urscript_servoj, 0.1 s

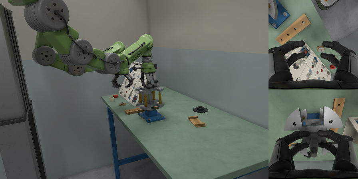R joints -31 34 20 54 126 139 68, 560 85 179, 0 0 -100, 1 100 0, 18, tips 18 -16 130, 18 18 130, -18 22 131, -18 -19 130. L joints 15 -19 68 60 55 -141 5, 467 299 150, 0 0 -100, -81 58 0, 42, tips 19 29 130, 18 -29 130, -18 -29 131, -18 29 131. Torso joints 788. Base. Camera 94 -1032 485, 31 92 -25, 94 -34 -8
servoj([-0.5352, 0.5976, 0.3558, 0.9458, 2.2036, 2.4303, 1.1826]) # right
rq_move(220) # right
set_thumb([0.018, -0.016, 0.130]) # right
set_index([0.018, 0.018, 0.130]) # right
set_middle([-0.018, 0.022, 0.131]) # right
set_ring([-0.018, -0.019, 0.130]) # right
servoj([0.2564, -0.3301, 1.1926, 1.0542, 0.9605, -2.4648, 0.0832]) # left
rq_move(169) # left
set_thumb([0.019, 0.029, 0.130]) # left
set_index([0.018, -0.029, 0.130]) # left
set_middle([-0.018, -0.029, 0.131]) # left
set_ring([-0.018, 0.029, 0.131]) # left
set_torso([0.788])
set_base([0.000, 0.000, 0.0000])

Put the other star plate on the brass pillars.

servoj([-0.5345, 0.5932, 0.3453, 0.9542, 2.2186, 2.4100, 1.1967]) # right
rq_move(250) # right
set_thumb([0.018, -0.012, 0.128]) # right
set_index([0.019, 0.008, 0.125]) # right
set_middle([-0.018, 0.008, 0.124]) # right
set_ring([-0.017, -0.003, 0.120]) # right
servoj([0.2564, -0.3311, 1.1929, 1.0549, 0.9605, -2.4648, 0.0832]) # left
set_middle([-0.018, -0.029, 0.130]) # left
set_base([0.000, 0.000, -0.0001])
